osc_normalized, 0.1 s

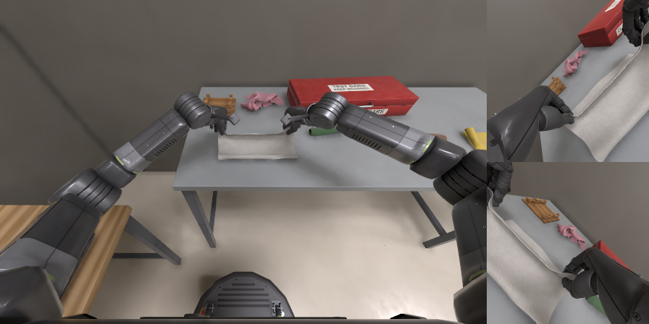R 604 -167 949, 15 4 -99, 95 25 16, 0, tips 15 44 122, 21 57 125, 4 54 125, -12 51 121, -28 53 109. L 604 76 949, 15 -5 -99, -95 26 -16, 0, tips 13 -44 125, 17 -54 126, 3 -51 127, -12 -47 122, -28 -49 109. Base. Head 0 49. Camera 86 -1 1397, 64 0 -77, 0 -100 0

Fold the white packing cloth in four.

[0.005, -0.001, 0.001, -0.001, 0.009, -0.002, 1.00, 0.000, 0.000, 0.000, 0.000, 0.000, 0.000, 0.000, 0.000, 0.000, 0.000, 0.000, 0.000, 0.000, 0.000, 0.000, 0.004, 0.004, -0.006, 0.001, 0.014, 0.005, 1.00, 0.000, 0.000, 0.000, 0.000, 0.000, 0.000, 0.000, 0.000, 0.000, 0.000, 0.000, 0.000, 0.000, 0.000, 0.000, 0.000, 0.000, 0.000, 0.000, 0.000]
